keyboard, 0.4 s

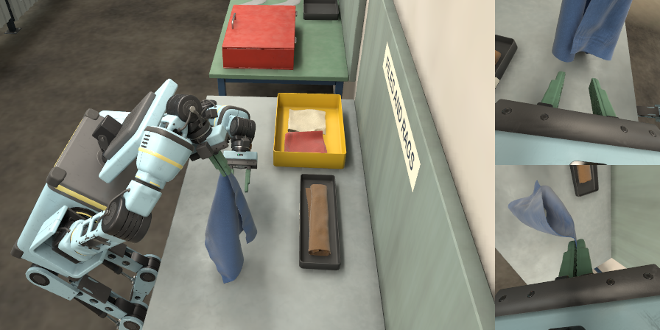R -81 865 980, 45 88 -14, 88 -46 -6, 2. L -57 1103 1161, -7 56 -83, -100 0 9, 40. Base. Camera 1276, -2 65 76, 100 3 0

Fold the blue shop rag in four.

R> a1 w1 x2
